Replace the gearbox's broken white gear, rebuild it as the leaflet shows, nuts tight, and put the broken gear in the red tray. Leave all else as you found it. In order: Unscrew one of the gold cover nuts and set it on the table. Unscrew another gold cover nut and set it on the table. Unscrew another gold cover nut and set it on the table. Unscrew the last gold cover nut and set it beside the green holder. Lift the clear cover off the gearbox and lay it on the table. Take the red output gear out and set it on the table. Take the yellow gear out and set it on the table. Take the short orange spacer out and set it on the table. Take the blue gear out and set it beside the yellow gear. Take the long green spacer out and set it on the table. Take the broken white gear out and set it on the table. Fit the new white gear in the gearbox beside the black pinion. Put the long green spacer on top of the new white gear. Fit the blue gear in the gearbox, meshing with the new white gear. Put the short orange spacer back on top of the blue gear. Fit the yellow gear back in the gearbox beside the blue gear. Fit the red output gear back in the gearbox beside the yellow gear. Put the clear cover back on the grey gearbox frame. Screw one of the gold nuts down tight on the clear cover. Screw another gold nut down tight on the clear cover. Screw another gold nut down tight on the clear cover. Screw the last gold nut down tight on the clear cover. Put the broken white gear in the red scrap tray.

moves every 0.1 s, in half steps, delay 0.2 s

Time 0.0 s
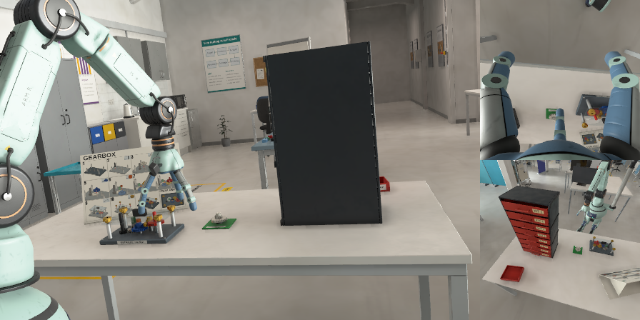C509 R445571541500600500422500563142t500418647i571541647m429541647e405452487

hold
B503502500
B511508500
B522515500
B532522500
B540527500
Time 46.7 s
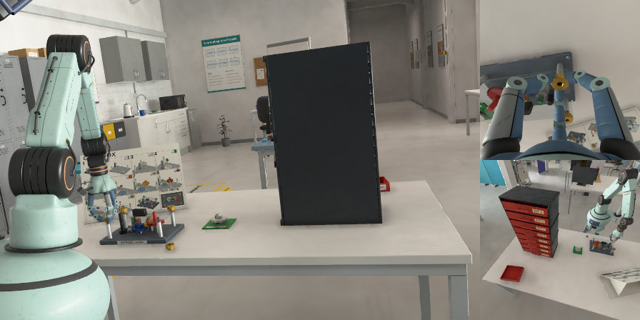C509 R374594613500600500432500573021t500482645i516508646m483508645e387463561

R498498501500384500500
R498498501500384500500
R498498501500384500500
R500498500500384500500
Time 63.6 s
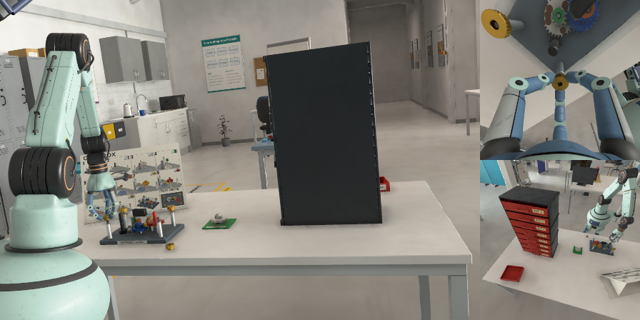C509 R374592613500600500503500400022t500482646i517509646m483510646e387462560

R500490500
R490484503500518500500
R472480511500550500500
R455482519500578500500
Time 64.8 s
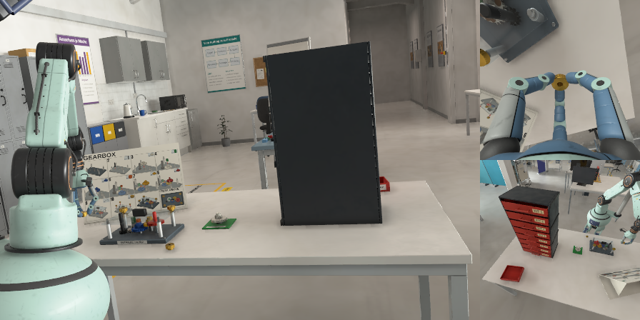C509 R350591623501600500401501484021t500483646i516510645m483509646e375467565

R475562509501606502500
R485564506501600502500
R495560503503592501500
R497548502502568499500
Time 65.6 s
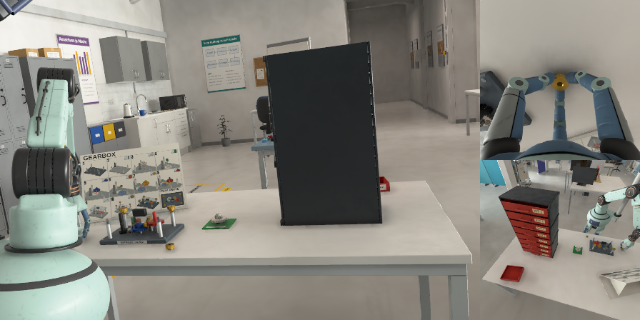C509 R342613626500600500448501586021t500483646i516510645m483509646e367482577

R500502500i490492495m511492494
Ri491493496m511493495
Ri490492495m511493494
Rt500512494i488491493m513492493
Rt500506497i494496497m507495497
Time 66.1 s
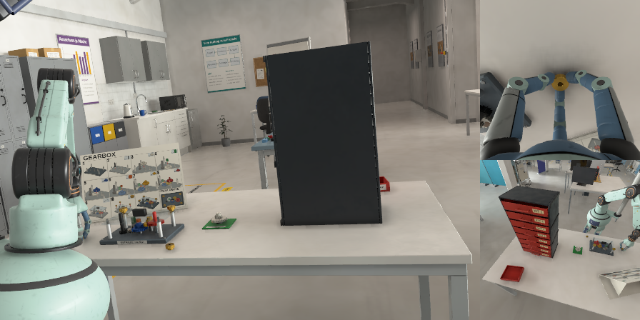C509 R342613626500600500448500585022t500482646i517509645m483509646e367483578

Rt500499500i499500500m500499500
Rt500498500i502501500m498501500
Rt500496500i504502500m496502500
Rt500493500i506504500m494504500
Rt500492501i506504501
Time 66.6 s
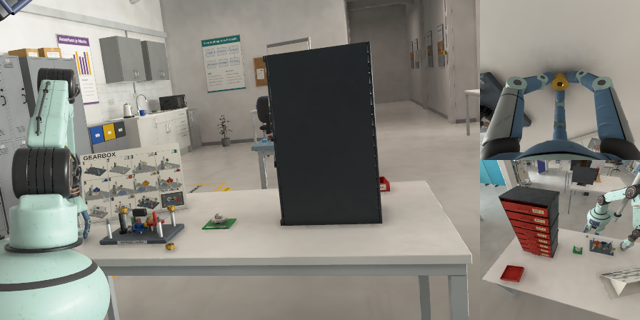C509 R342613626500600500448500585025t500480646i518510646m482510646e367483578

Rt500495501i503502501
Rm498501501
R500494500
R500486500
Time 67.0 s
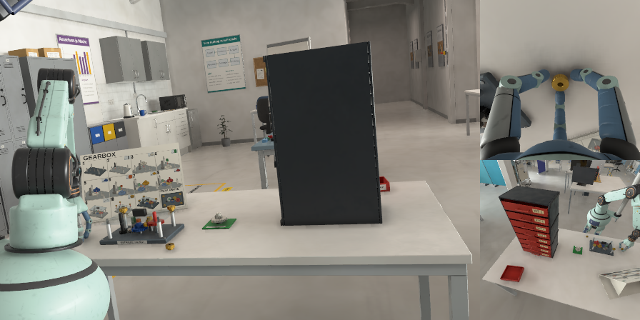C509 R342613626500600500448500585039t500473647i524514646m476514646e367483578

R500472500500522500500
R503456501500560500500
R505446501502588499500
R511444503502598499500
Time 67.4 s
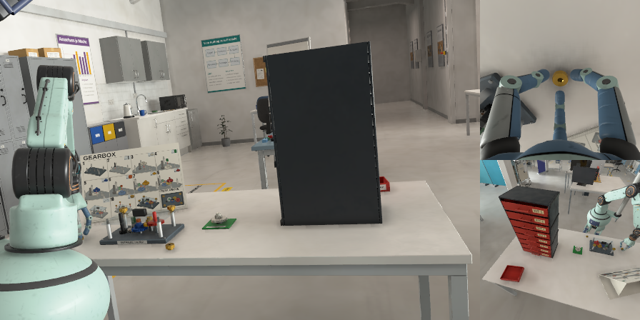C509 R342609626500600500460500592040t500472647i524514646m475514647e368481576

R517448506500598500500
R526450508500598500500
R532454512500598500500
R540464514500598500500
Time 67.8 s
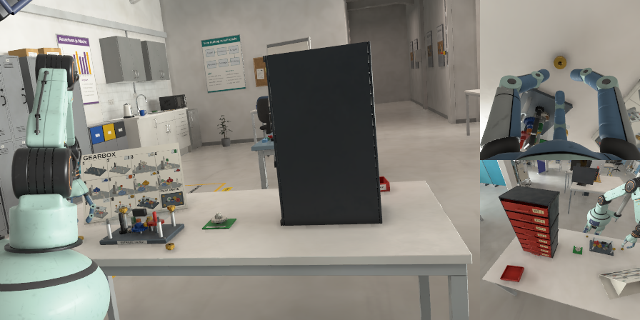C509 R345597627500600500532499595040t500472647i524514646m475514647e371474571

R548472516500600500500
R550480520500600500500
R552488519500600500500
R554496518502598499500
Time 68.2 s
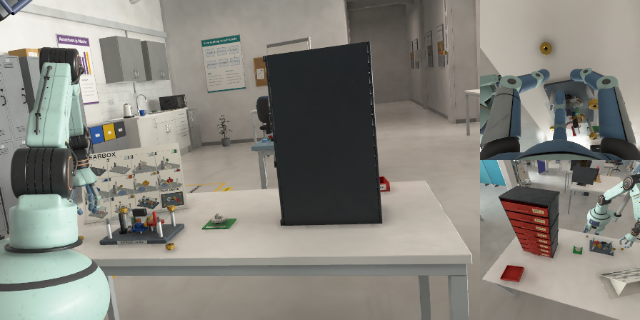C509 R356589631500600500593500537040t500472647i524514646m475514647e377470568

R555498519502598499500
R555500519500598500500
R555500519500598500500
R555500519501598497500
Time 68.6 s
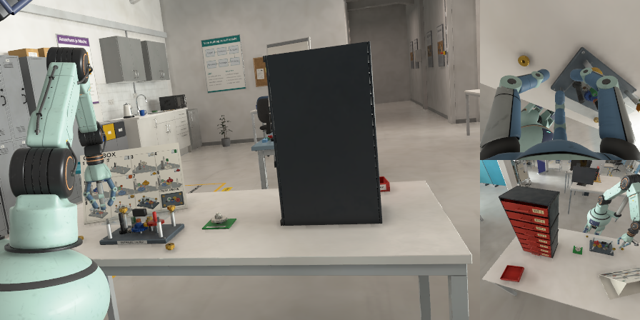C509 R368588636500600500593500463040t500472647i524514646m475514647e383471569

R548500516501590497500
R540500514500574500500
R529500511500554500500
R517500506500530500500
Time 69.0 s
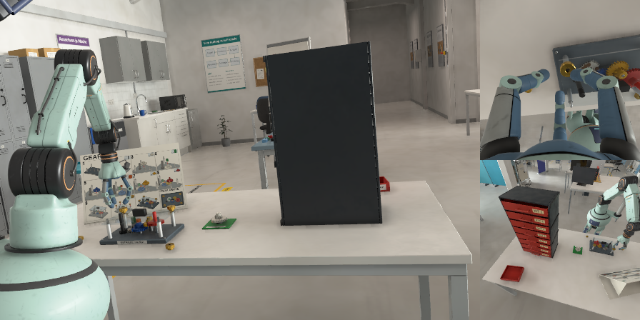C509 R378588639500600500555500416040t500472647i524514646m475514647e386472570

R506500503502512499500
R503500501502504499500
hold
hold
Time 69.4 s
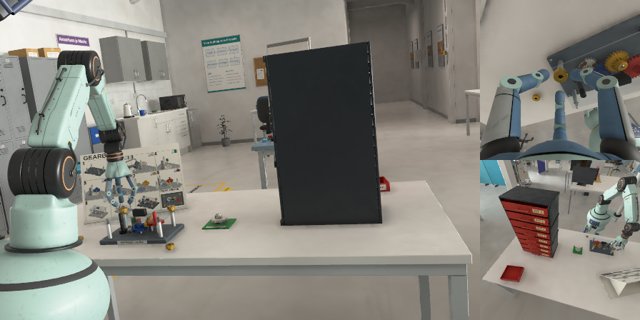C509 R381588640500600501537500407040t500472647i524514646m475514647e388473571

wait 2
R499510498497500499500
R499520498
R499526498
R498526497
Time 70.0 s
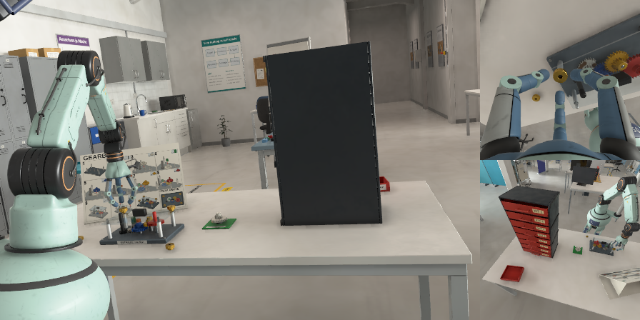C509 R381589640500600499536499407040t500472647i524514646m475514647e388474572

R499520498
R500510500
R500504500
R499502498
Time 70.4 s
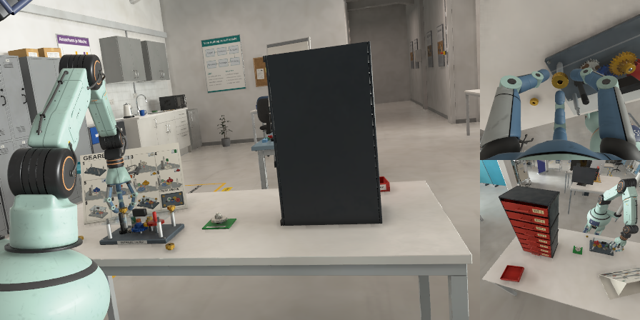C509 R381594640500600499536499407040t500472647i524514646m475514647e388476574

hold
R500500500
hold
hold
